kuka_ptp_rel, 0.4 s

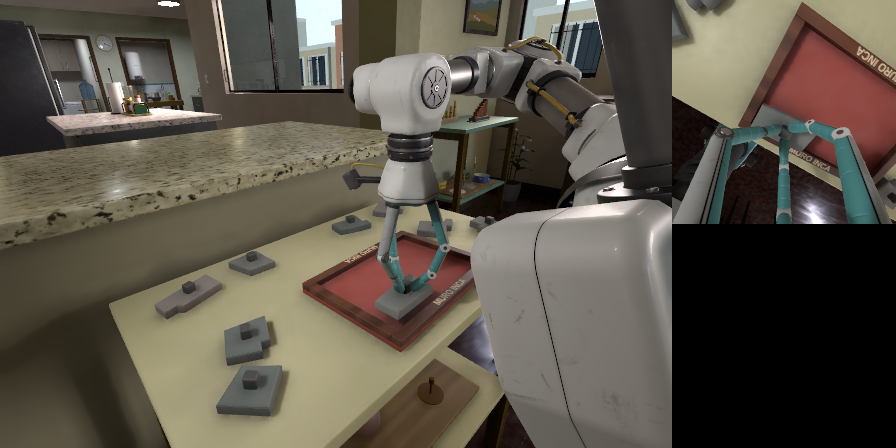R joints 138 39 -95 131 -68 86 -9, 391 -70 802, -1 -1 -100, 15 -99 1, 13, tips 0 -10 198, 12 7 199, -12 7 199. Torso joints 94. Base. Camera 82 280 1104, 75 -53 -39, -59 -80 -4

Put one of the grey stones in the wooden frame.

PTP_REL {A1 -0.09, A2 -0.13, A3 -0.17, A4 0.41, A5 -0.65, A6 -0.46, A7 0.99}
GRIP(0.0)
SET_thumb({thumb_x 0.0, thumb_y -1.4, thumb_z 1.1})
SET_index({index_x -1.2, index_y 0.3, index_z 0.0})
SET_middle({middle_x 1.2, middle_y 1.4, middle_z 0.0})
